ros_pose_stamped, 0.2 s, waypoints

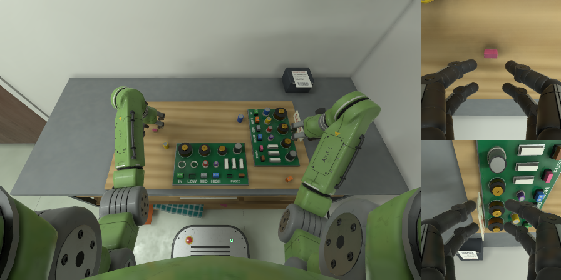R 468 -339 145, 34 0 -94, -1 100 0, 37, tips 18 -27 146, 18 26 146, -18 26 147, -18 -26 147. L 575 248 61, 34 -1 -94, 3 100 0, 37, tips 18 26 146, 18 -27 146, -18 -26 146, -18 26 147. Base. Head 0 60. Camera 99 0 740, 50 0 -87, 0 -100 0
right_pose: {position: {x: 0.4676, y: -0.3394, z: 0.1449}, orientation: {x: -0.003, y: 0.985, z: 0.001, w: 0.173}}
right_gripper: {position: 0.0371}
right_thumb: {thumb_x: 0.0185, thumb_y: -0.0268, thumb_z: 0.1465}
right_index: {index_x: 0.0184, index_y: 0.0264, index_z: 0.1464}
right_middle: {middle_x: -0.0184, middle_y: 0.0263, middle_z: 0.1469}
right_ring: {ring_x: -0.0184, ring_y: -0.0264, ring_z: 0.1465}
left_pose: {position: {x: 0.5754, y: 0.2483, z: 0.0610}, orientation: {x: 0.014, y: 0.985, z: -0.001, w: 0.174}}
left_gripper: {position: 0.0369}
left_thumb: {thumb_x: 0.0180, thumb_y: 0.0264, thumb_z: 0.1462}
left_index: {index_x: 0.0184, index_y: -0.0265, index_z: 0.1463}
left_middle: {middle_x: -0.0184, middle_y: -0.0256, middle_z: 0.1461}
left_ring: {ring_x: -0.0184, ring_y: 0.0256, ring_z: 0.1469}
base: {forward: 0.0000, left: 0.0000, turn_left: 0.000}
head: {pan: 0.001, tilt: 1.049}

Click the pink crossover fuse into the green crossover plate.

right_pose: {position: {x: 0.4680, y: -0.3393, z: 0.1448}, orientation: {x: -0.003, y: 0.985, z: 0.001, w: 0.173}}
right_index: {index_x: 0.0184, index_y: 0.0260, index_z: 0.1464}
right_middle: {middle_x: -0.0184, middle_y: 0.0261, middle_z: 0.1469}
right_ring: {ring_x: -0.0184, ring_y: -0.0260, ring_z: 0.1467}
left_pose: {position: {x: 0.5757, y: 0.2479, z: 0.0609}, orientation: {x: 0.013, y: 0.985, z: 0.000, w: 0.174}}
left_gripper: {position: 0.0366}
left_thumb: {thumb_x: 0.0181, thumb_y: 0.0262, thumb_z: 0.1462}
left_index: {index_x: 0.0184, index_y: -0.0263, index_z: 0.1463}
left_ring: {ring_x: -0.0184, ring_y: 0.0258, ring_z: 0.1469}
